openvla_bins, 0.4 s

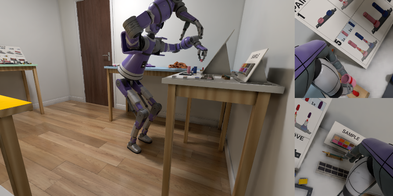R 250 -351 797, -2 97 26, 78 18 -60, 96, tips 15 -12 123, 21 106 124, 4 106 125, -13 107 122. L 520 -370 1305, 6 97 24, -57 -16 81, 9, tips 16 -29 124, 16 -61 125, 7 -45 63, -10 -43 55. Base. Camera 929, 2 -97 -26

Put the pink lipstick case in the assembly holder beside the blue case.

128 128 128 128 128 128 255 128 128 128 128 128 128 128 128 128 128 128 128 95 129 142 125 148 131 0 128 128 128 128 128 128 128 128 128 128 128 128 128 128 128
